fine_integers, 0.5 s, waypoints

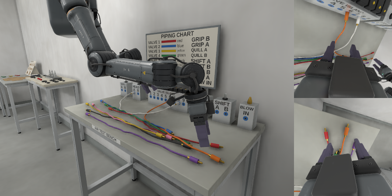R 476 -628 70, 21 -12 -97, -49 -87 0, 70. L 388 -173 134, 43 -20 -88, 52 -75 42, 50. Base. Camera 215 -1103 344, 15 95 -26, 99 -16 -3
47634,-62808,7011,29587,-7781,3642,7025,38839,-17345,13413,26096,8915,4987,5037,0,0,0

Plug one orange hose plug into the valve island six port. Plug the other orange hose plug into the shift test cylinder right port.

48879,-64558,5086,28020,-11604,3425,2629,38860,-17361,13426,26089,8945,4962,5037,10,9,2
